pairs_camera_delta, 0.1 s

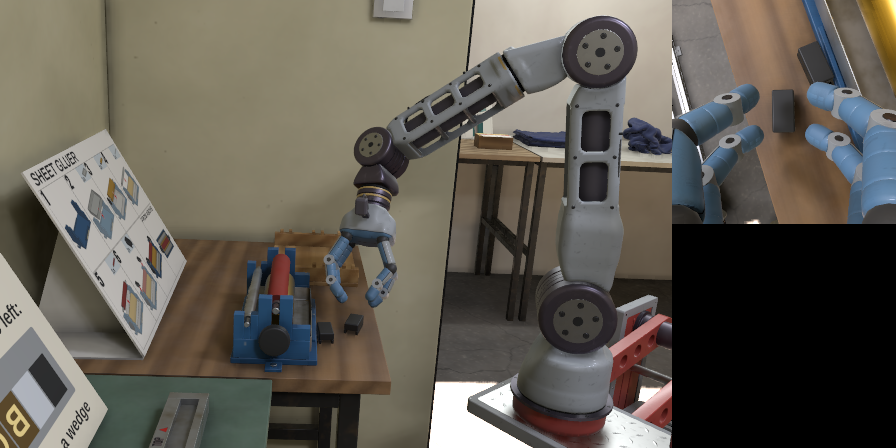R 33 113 1093, -18 93 -32, -97 -11 23, 35, tips 18 -26 147, 18 25 146, -18 25 147, -18 -25 147. Base. Camera 454, 5 -96 -27

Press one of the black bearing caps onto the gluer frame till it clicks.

position x=-3 y=+21 z=-6 grip=-1 thumb thumb_x=+0 thumb_y=+0 thumb_z=+0 index index_x=+0 index_y=+0 index_z=+0 middle middle_x=+0 middle_y=+0 middle_z=+0 ring ring_x=+0 ring_y=+0 ring_z=+0 | base forward=+0 left=+0 turn_left=+0.0
